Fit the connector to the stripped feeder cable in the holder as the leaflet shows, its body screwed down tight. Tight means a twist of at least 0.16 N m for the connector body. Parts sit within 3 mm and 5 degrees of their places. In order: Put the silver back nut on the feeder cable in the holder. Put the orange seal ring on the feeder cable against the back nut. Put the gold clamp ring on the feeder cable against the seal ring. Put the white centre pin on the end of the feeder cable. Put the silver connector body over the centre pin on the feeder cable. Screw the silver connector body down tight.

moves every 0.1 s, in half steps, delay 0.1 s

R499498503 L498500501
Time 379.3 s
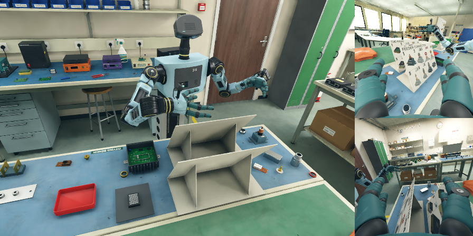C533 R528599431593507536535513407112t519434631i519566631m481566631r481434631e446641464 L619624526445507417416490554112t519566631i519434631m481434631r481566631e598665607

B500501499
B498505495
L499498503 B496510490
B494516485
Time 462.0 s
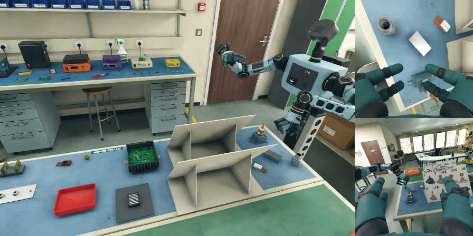C533 R595599572522507403403513479112t519434631i519566631m481566631r481434631e641641648 L653664465476596484403475494035t519526610i519475610m481475610r481525610e732618443

L591534385493454516500
L572536412492466514500
L551534441494476510500
L529524470
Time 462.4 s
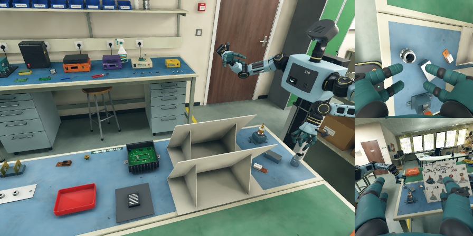C533 R595599572522507403403513479112t519434631i519566631m481566631r481434631e641640648 L666670448473593475410466472035t519526610i519474610m481475610r481525610e754611444

hold
hold
hold
L503498501
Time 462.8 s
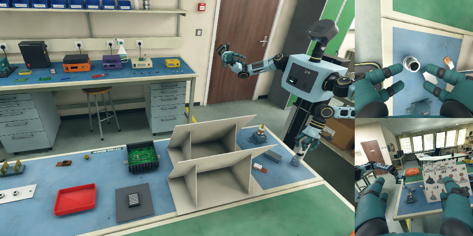C533 R595599572522507403403513479112t519434631i519566631m481566631r481434631e641640647 L669672445473592473412465468035t519526610i519474610m481475610r481525610e758609445

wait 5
L501500502
hold
hold
L495512499510500490500
L487524494524500477500
L483538491538500462500
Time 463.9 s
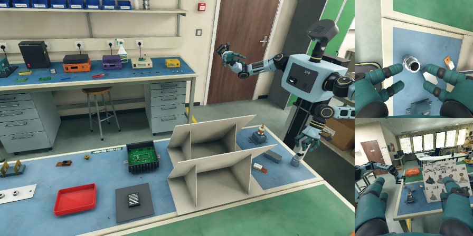C533 R595599572522507403403513479112t519434631i519566631m481566631r481434631e641640648 L668673445474593474412466468035t519526610i519474610m481475610r481525610e757610445

L482548492544500456500
L486556496538500462500
L493560500525500476500
L498562501
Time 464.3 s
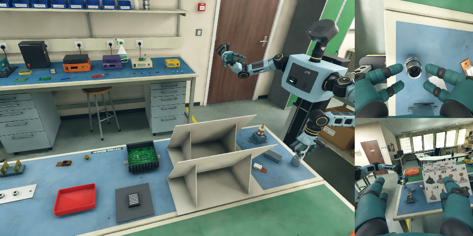C533 R595599571522507403403513479112t519434631i519566631m481566631r481434631e641640648 L666681444496600496407495463035t519526610i519474610m481475610r481525610e743618443

L503562501504500495500
L501558502
L501550502
L501534502
